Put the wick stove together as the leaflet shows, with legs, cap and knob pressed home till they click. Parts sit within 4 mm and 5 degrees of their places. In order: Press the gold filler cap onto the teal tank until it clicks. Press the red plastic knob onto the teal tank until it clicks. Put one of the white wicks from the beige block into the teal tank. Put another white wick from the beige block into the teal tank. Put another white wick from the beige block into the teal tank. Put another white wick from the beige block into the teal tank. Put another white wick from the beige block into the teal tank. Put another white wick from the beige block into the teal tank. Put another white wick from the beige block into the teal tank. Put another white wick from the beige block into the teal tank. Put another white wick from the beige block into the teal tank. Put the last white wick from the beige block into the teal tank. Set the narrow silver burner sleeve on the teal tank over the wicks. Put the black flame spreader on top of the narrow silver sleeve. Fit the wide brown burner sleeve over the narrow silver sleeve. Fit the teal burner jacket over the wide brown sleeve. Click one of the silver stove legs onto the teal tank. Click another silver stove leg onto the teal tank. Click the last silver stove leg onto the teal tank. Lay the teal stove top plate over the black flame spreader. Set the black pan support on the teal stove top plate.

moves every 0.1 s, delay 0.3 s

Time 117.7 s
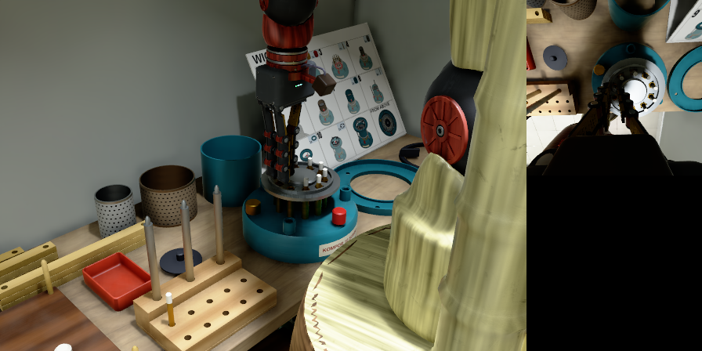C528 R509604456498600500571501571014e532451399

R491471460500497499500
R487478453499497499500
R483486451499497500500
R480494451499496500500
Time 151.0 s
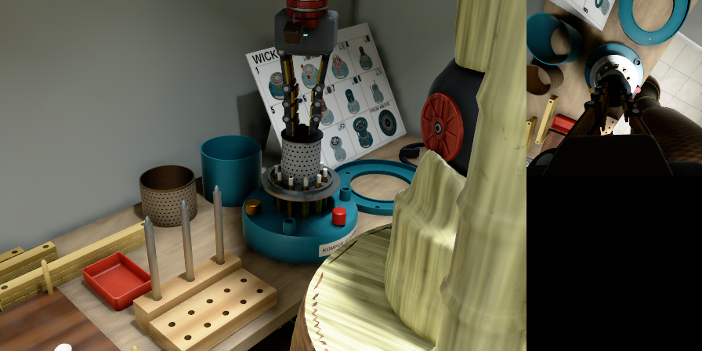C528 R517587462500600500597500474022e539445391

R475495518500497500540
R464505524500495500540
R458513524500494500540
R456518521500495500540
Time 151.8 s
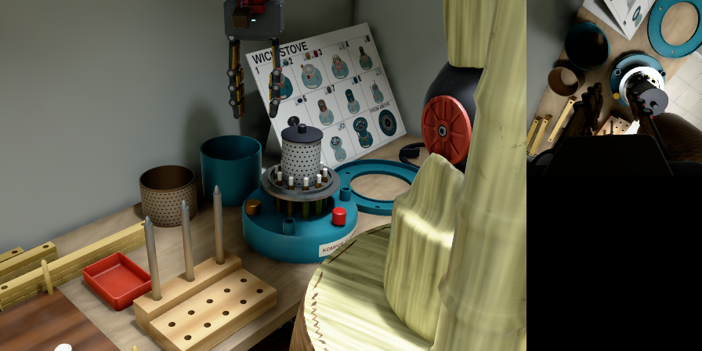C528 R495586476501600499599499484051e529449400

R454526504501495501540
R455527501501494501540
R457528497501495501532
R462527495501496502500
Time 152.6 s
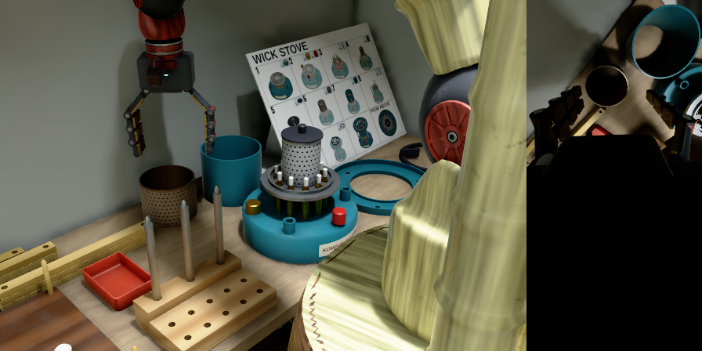C528 R459608480501600500600499498118e505470415

hold
hold
R501507499
R500516499
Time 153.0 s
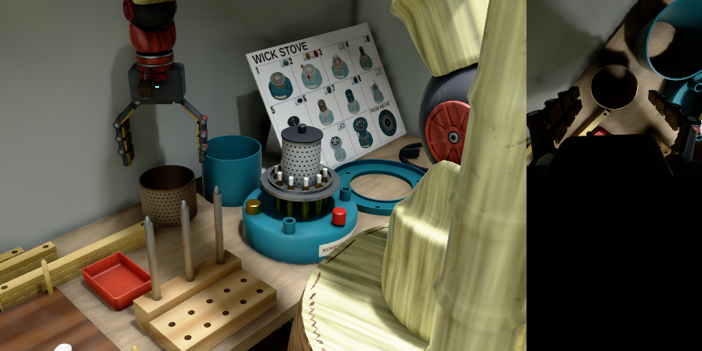C528 R455613479500600500600500500123e502473416

R500522499
R500522500
R501519499
R501514499501500501468
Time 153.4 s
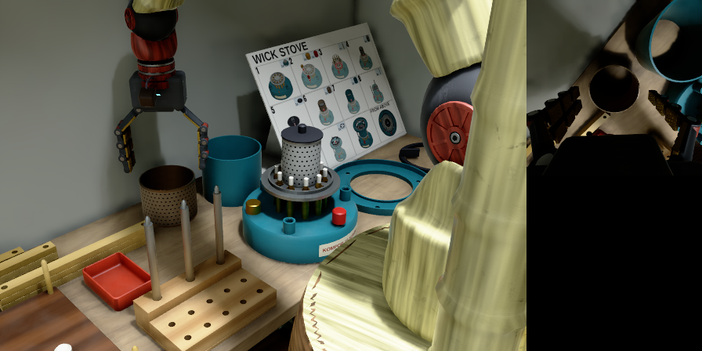C528 R455618479500600500600500500123e501475418

R501506499
R501501499
R501499499500500500500
hold
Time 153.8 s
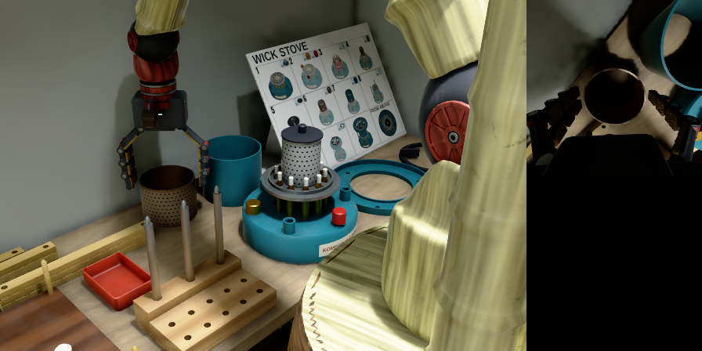C528 R454626479499600500600501500123e499480421

hold
hold
hold
hold
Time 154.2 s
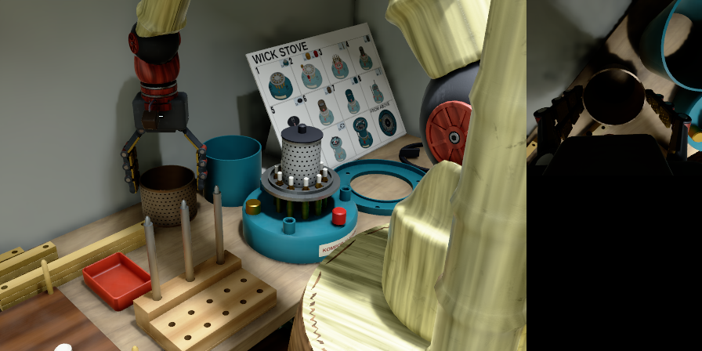C528 R455626479499600500600501500108e499481421

R501487498
R502475497
R507461494
R514455488
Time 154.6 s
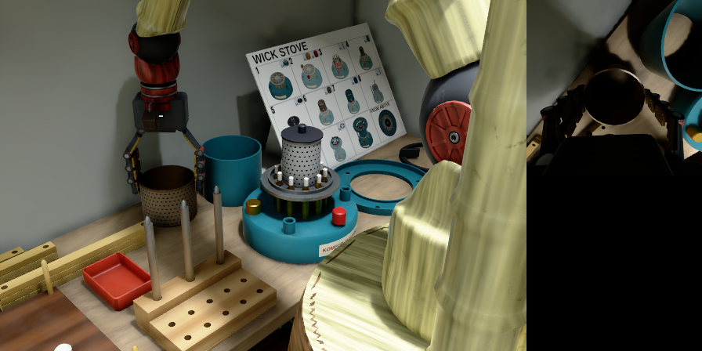C528 R455626479500600500600500500104e499481421

R519452485
R522453483
R524455484
R527457484
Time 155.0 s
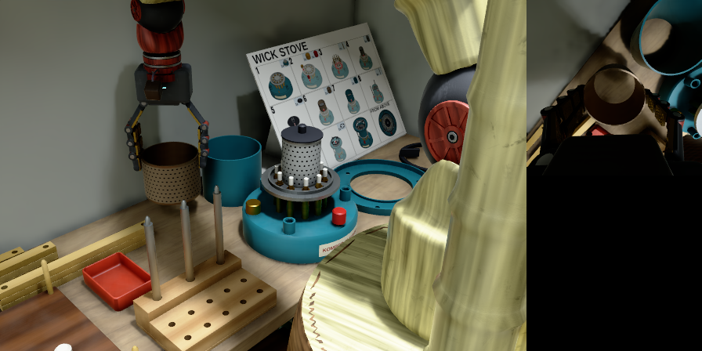C528 R459610476499600501600501500104e504470415

R530458484
R533459484
R535461485
R538464487
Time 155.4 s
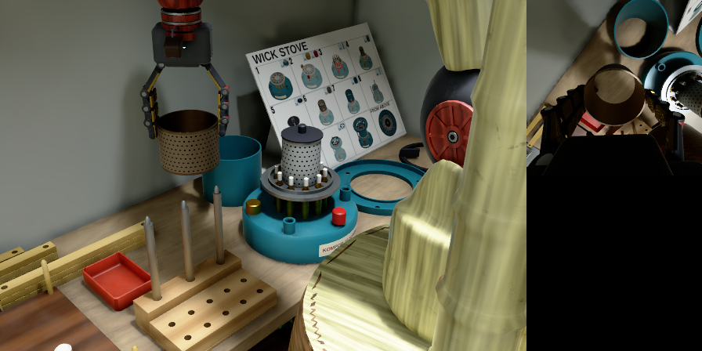C528 R468594470499600501600501500104e514456403

R541467489
R543470490
R546475493
R549480495
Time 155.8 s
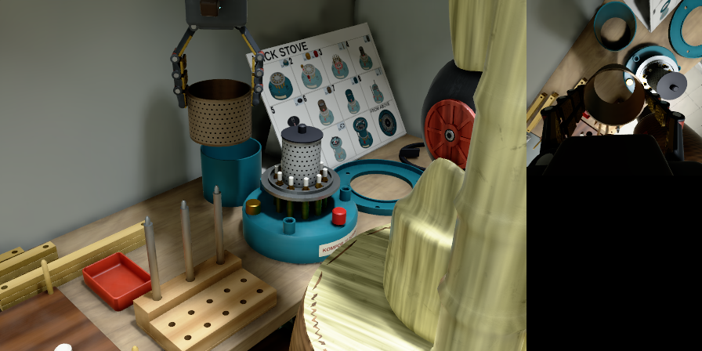C528 R485576463498600501600502500104e527446391

R549488499
R545496502
R533504502
R520508502
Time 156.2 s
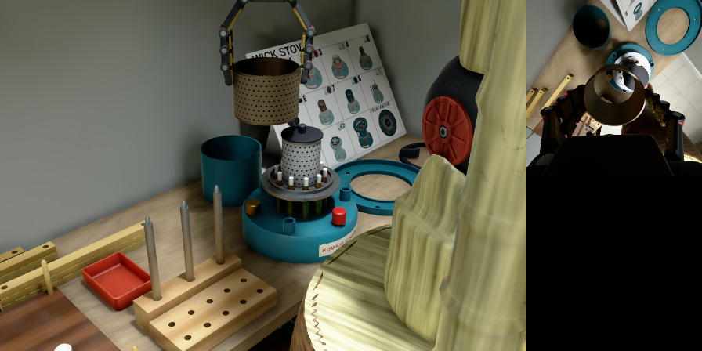C528 R505566461498600500600502500104e538440380

R509506501
hold
hold
hold
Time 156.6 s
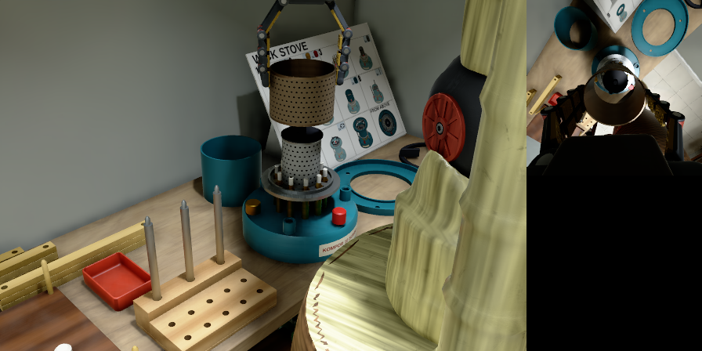C528 R517569462499600499600501500104e542439380

hold
hold
R500508499
R500519499501500501500
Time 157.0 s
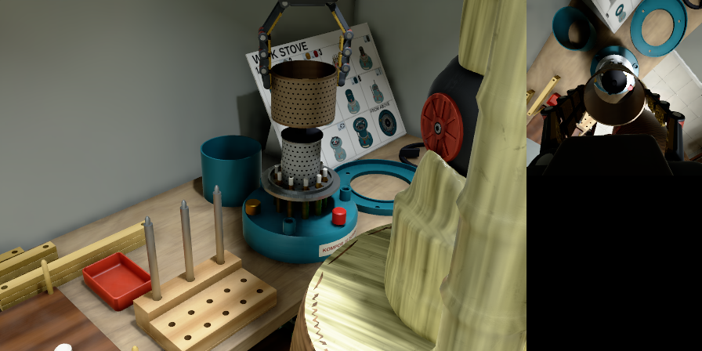C528 R517569462499600500600501500104e542439380

R501528498
R501531499
R501534499
R500533498
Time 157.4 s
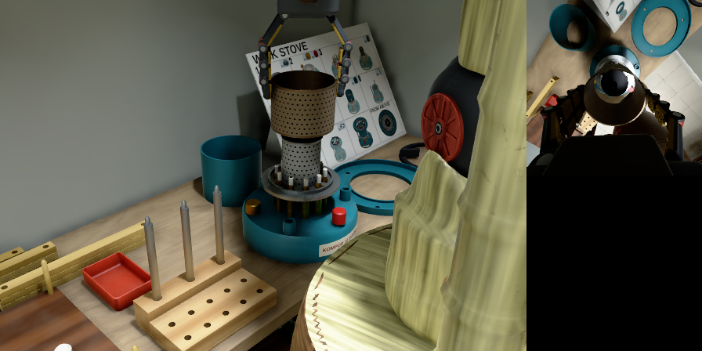C528 R517575462499600500600501500104e541441382

R500526498
R500517498
R500507498
hold
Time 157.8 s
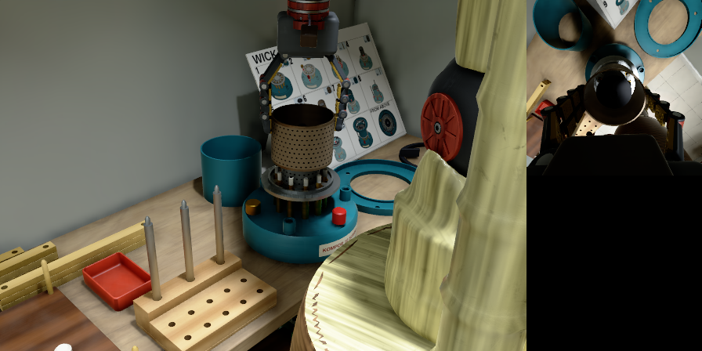C528 R517590462499600500600501500104e539445391

hold
hold
R500503500
R500507500
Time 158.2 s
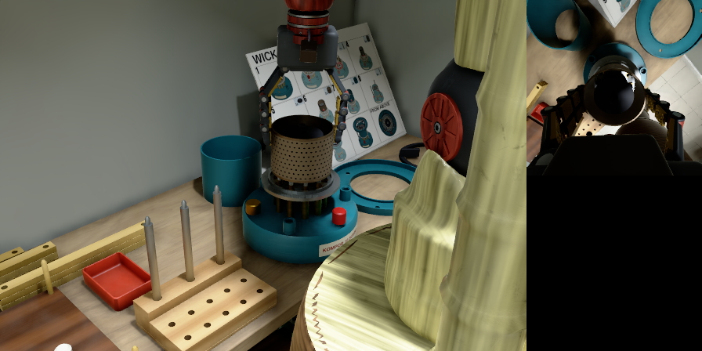C528 R517593462498600501600502500104e538447393

R500508499
R500505499
R501504499
R501504498
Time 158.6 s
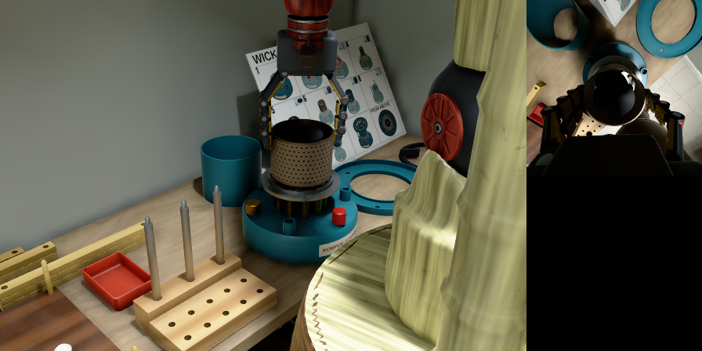C528 R517595462498600500600502500104e538448395

R500502498
hold
hold
hold
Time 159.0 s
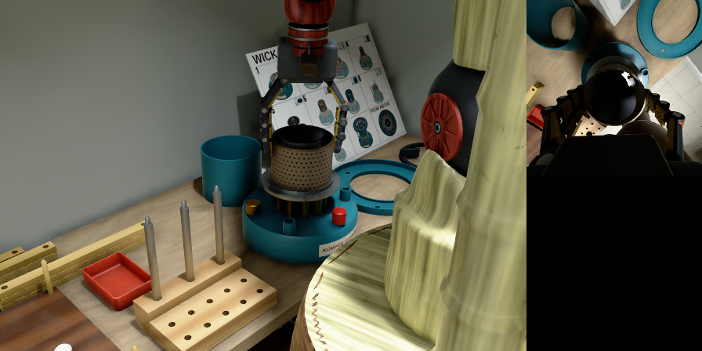C528 R517598462498600501600502500104e537449397

R500499499500500500512
hold
hold
hold
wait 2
